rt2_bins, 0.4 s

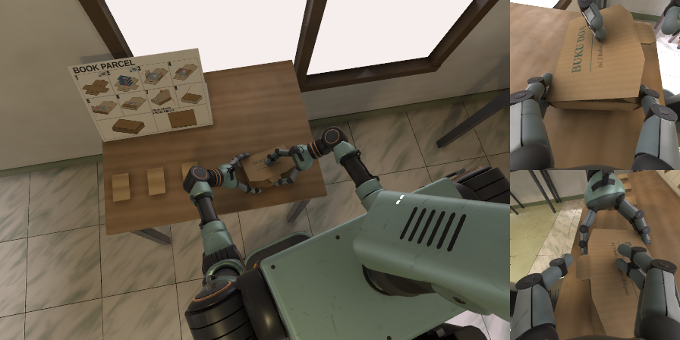R 403 -35 86, 4 87 -50, 98 -12 -12, 63, tips 0 -41 146, 12 40 146, -12 38 147. L 446 29 31, -2 -80 -60, -100 4 -2, 121, tips 0 70 146, 12 -67 147, -12 -69 147. Base. Camera 116 178 1151, 29 -14 -95, -40 -92 2

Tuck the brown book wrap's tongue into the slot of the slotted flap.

0 132 128 120 123 103 128 124 128 128 128 128 128 128 128 129 128 128 128 128 128 128 128 41 128 128 128 128 128 128 128 128 128 128 128 128
